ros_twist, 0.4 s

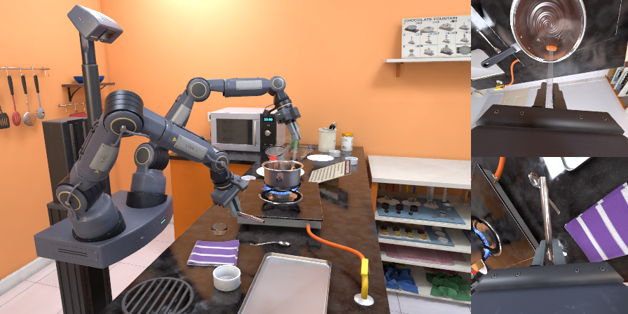R 478 34 974, 16 39 -91, -35 -84 -42, 12. L 630 366 1174, 42 -17 -89, 37 93 0, 11. Base. Camera 814 -1003 1430, -30 92 -24, 95 30 -1

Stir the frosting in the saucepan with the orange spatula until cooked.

right_twist: {linear: {x: -0.001, y: 0.001, z: 0.001}, angular: {x: 0.00, y: 0.00, z: 0.00}}
right_gripper: {position: 0.000}
left_twist: {linear: {x: -0.147, y: 0.087, z: 0.000}, angular: {x: 0.00, y: 0.00, z: 0.00}}
left_gripper: {position: 0.000}
cmd_vel: {linear: {x: 0.000, y: 0.000}, angular: {z: 0.000}}
